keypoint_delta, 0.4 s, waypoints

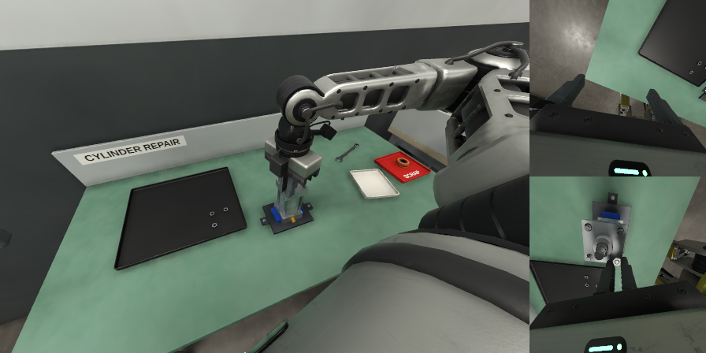R 53 320 277, 0 100 0, 65 0 -76, 12. L -408 224 77, 0 100 0, 84 0 54, 110. Base. Head -33 45. Camera 477, 0 71 71, 100 0 0

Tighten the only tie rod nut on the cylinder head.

R499500502518500496481500505 L500500500 E500500
